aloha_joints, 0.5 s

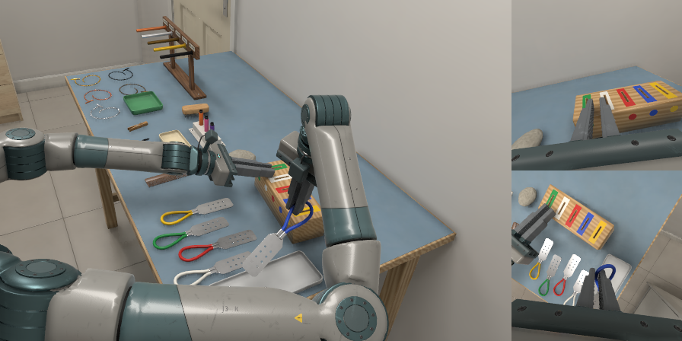R joints 62 78 -31 103 95 -109 54, 500 -544 175, 17 13 -98, -48 -86 -20, 9. L joints 80 -18 -94 54 -143 18 -132, 723 -445 90, 49 -82 -31, -86 -51 0, 14. Torso joints 565. Camera -237 -587 808, 79 14 -60, 22 -97 5
[1.403, -0.314, -1.635, 0.936, -2.491, 0.307, -2.296, 0.11, 1.076, 1.362, -0.548, 1.803, 1.650, -1.908, 0.939, 0.07, 0.565]

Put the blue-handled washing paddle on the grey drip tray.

[1.415, -0.317, -1.653, 0.932, -2.460, 0.310, -2.300, 0.11, 1.070, 1.336, -0.755, 1.634, 1.739, -1.966, 1.080, 0.00, 0.562]
